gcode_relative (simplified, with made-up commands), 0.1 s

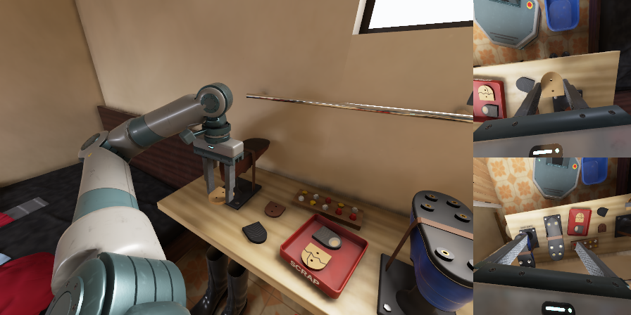R 522 33 1170, 0 0 -100, 0 100 0, 128. L 333 469 875, 0 0 -100, -33 94 0, 57. Base. Head 54 26. Camera 107 77 1210, 53 73 -44, 81 -59 0

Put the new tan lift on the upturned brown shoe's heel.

T2 G91 G1 X0.7 Y0.9 Z4.7 A0.0 B0.0 C0.0 S46.7
